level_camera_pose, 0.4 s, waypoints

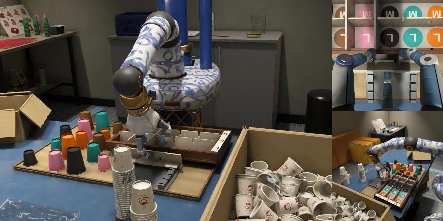R -62 470 1006, 16 89 43, 65 23 -72, 53, tips 0 -34 147, 30 17 147, -30 17 147. Base. Camera 546, -1 34 94, 100 4 0
R484618502516589543565523428053t500500500i500500500m500500500 B500500500

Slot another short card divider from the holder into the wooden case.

R484619500515590540565521427040t500507500i495497500m506496500
